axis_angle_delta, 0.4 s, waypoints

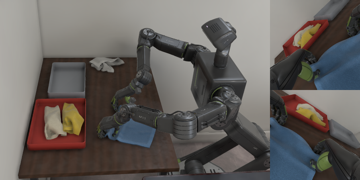R 481 -59 816, 1 10 -100, 98 -21 -1, 27, tips 16 30 122, 21 70 124, 4 75 124, -13 74 122, -28 76 110. L 553 129 816, -6 -9 -99, -91 42 2, 28, tips 16 -29 122, 21 -70 124, 4 -75 124, -13 -73 122, -28 -75 110. Base. Camera 633 1393 1935, -12 -82 -56, -99 11 6

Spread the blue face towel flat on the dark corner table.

right position: -0.2 0.0 -0.1; rotation: -0.13 -0.95 -0.29 0.1; gripper: 2.7; thumb: 0.0 -0.4 0.2; index: 0.0 0.2 0.1; middle: 0.0 -0.2 0.1; ring: 0.0 0.0 0.0; little: 0.0 0.1 0.0
left position: 0.0 0.0 -0.2; rotation: -0.04 0.05 -1.00 0.5; gripper: 2.9; thumb: -0.1 0.5 0.1; index: 0.0 -0.1 0.0; middle: 0.0 0.3 -0.1; ring: 0.0 -0.1 0.0; little: 0.0 0.0 0.0
base: 0.0 0.0 0.0
